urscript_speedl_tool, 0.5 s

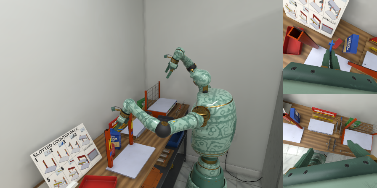R 212 361 1625, -44 87 21, 4 -21 98, 110. L -192 635 1171, -49 87 9, 19 1 98, 4. Base. Camera 900, -1 31 95, 100 3 0

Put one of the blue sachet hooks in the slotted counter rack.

speedl(in_tool([0.000, 0.000, 0.000, 0.00, 0.00, 0.00]), a=5) # right
rq_move(0) # right
speedl(in_tool([-0.071, -0.051, 0.025, -0.05, 0.00, 0.09]), a=5) # left
rq_move(255) # left
set_base([0.000, 0.000, 0.000])
